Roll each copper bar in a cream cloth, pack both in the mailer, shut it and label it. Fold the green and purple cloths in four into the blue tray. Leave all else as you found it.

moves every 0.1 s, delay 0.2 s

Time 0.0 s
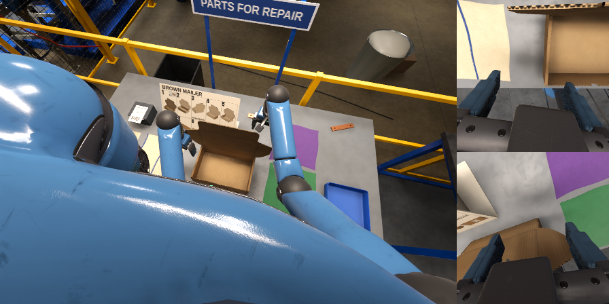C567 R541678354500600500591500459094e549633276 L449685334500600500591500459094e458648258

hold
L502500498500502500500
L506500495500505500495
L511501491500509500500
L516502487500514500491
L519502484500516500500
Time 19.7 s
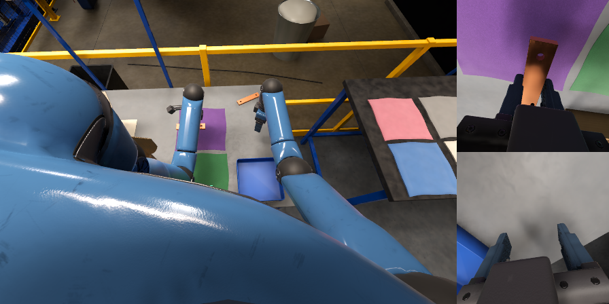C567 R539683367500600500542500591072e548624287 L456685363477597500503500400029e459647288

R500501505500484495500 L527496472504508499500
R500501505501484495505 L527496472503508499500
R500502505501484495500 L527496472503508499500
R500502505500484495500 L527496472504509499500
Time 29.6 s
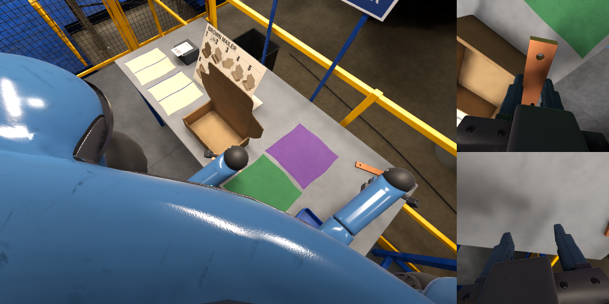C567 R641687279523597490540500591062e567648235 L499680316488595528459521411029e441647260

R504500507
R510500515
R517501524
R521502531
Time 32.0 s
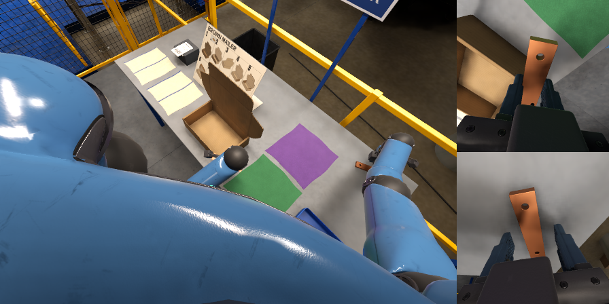C567 R672703318524597490540500591062e604618272 L499680316488595528459521411029e441647260

R501504499
R500502499
hold
hold
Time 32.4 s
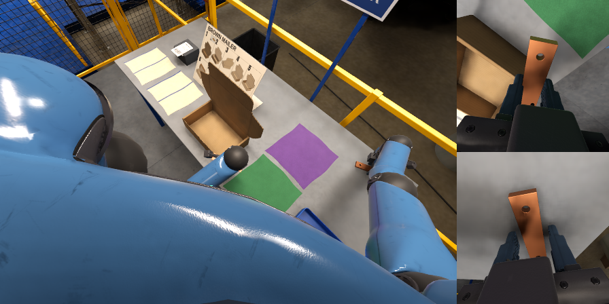C567 R673706317524596490540500591046e606615273 L499680316488595528459521411029e441647260

R500500499500500500460
R500500499500500500460
R500500500500500500468
hold
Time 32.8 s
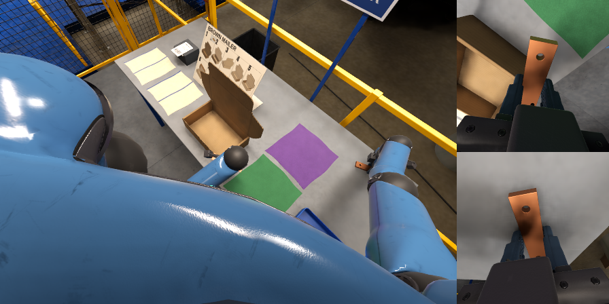C567 R673706317524596490540500591030e606615273 L499680316488595528459521411029e441647260

hold
hold
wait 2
R501495500
R500489499
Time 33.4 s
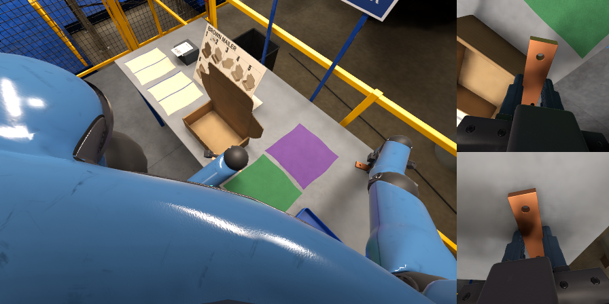C567 R673706317524596490540500591030e606615274 L499680316488595528459521411029e441647260

R500482499
R498477498
R496477498
R494482496
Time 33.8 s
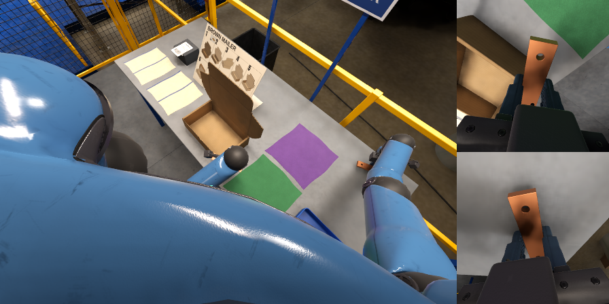C567 R673702317524597490540500591030e603619271 L499680316488595528459521411029e440647260

R487487494
R478489491
R467490487
R459490484
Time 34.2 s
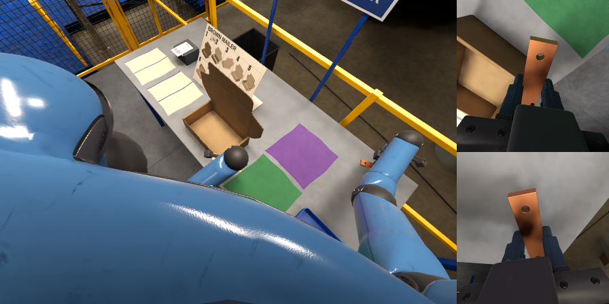C567 R670694315524597490541500591030e598626266 L499680316488595528459521411029e441647260

R453492481
R450493481
R450494481
R451494482
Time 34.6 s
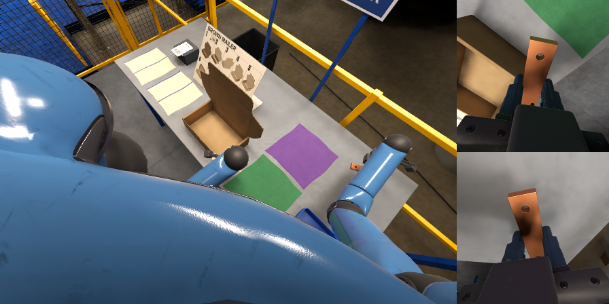C567 R653690309524596490540499591030e584638256 L499680316488595528459521411029e441647260

R454495484500500500500
R458495486501500499500
R459495487503501499500
R459495488503501499500
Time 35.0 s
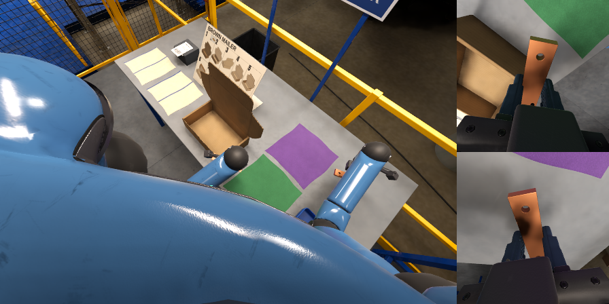C567 R631688301525596490540499592030e569646244 L499680316488595528459521411029e441647260

R460496489503500499500
R460496489504500499500
R459496489504500499500
R459496489503500498500
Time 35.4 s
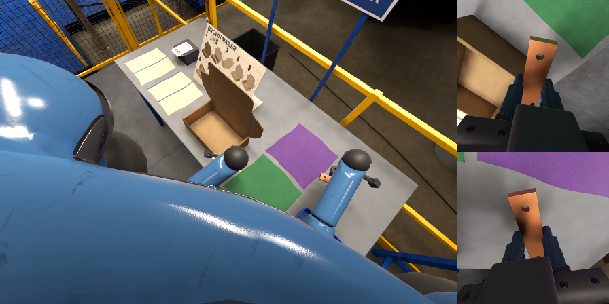C567 R613686295526596495541494591030e558649232 L499680316488595528459521411029e441647260

R459496490503501498500
R458496490504501499500
R458497491504500499500
R459498491504500499500
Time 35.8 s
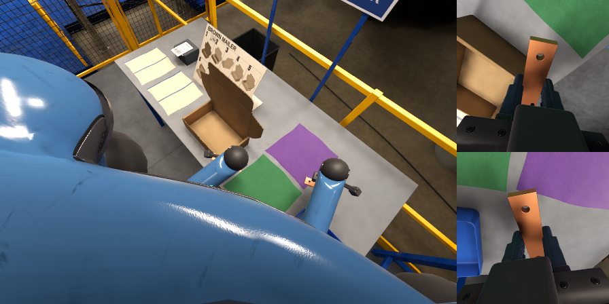C567 R595684291529596500541488590030e552649218 L499680316488595528459521411029e441647260

R463498492503500499500
R468498493502500499500
R477499496502500500500
R485500498502500500500
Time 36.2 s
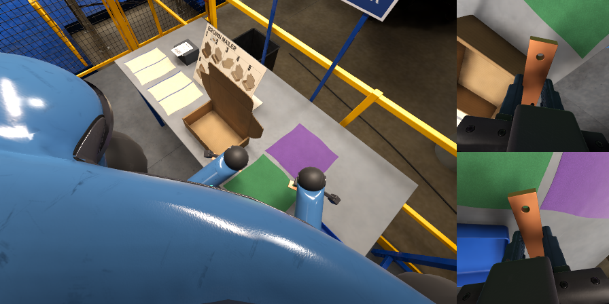C567 R578683287531595505541482590030e553647207 L499680316488595528459521411029e441647260

R492499499
hold
hold
hold
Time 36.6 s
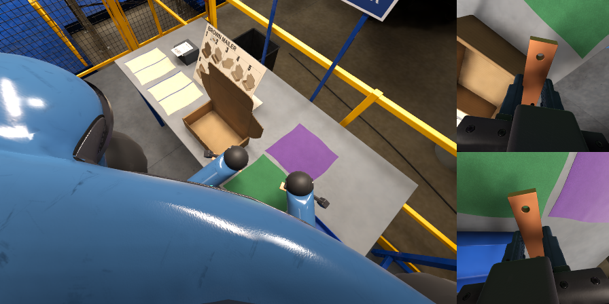C567 R570683285532595507540479589030e555647203 L499680316488595528459521411029e441647260

R500497500 L500496499
R500490500e500491501 L500490500e500491500
R500482500e500482501 L500482500e500482500
R499480500e500479500 L500479499e500478500
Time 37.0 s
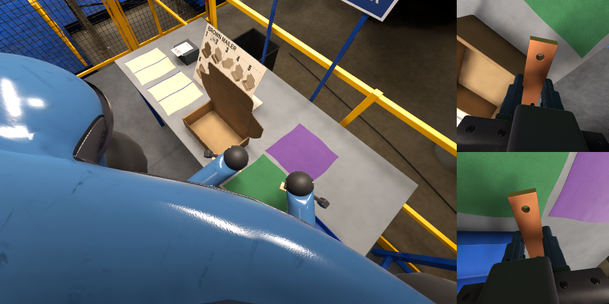C567 R570682285532595507541480589030e555647203 L499679316488595528459521411029e441648260

R499483499e500482500 L500482499e500482500
R500489499e500490500 L500489500e500490500
hold
hold
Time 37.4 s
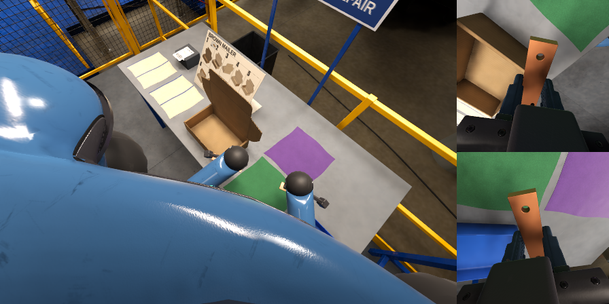C567 R570683285532595507541480589030e555647204 L499680316488595528459521411029e441648260

hold
hold
L499499499
B500501500
B500504499
